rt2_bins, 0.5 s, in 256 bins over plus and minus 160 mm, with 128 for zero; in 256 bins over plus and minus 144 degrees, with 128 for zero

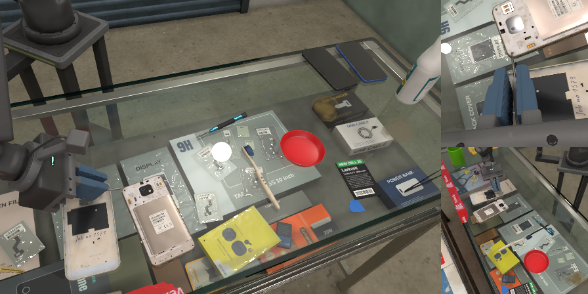R 357 -339 41, 56 44 -71, 62 -79 0, 8. Camera 609 -551 537, -16 60 -79, 92 38 10

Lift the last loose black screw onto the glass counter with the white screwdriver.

0 129 128 125 128 128 128 238
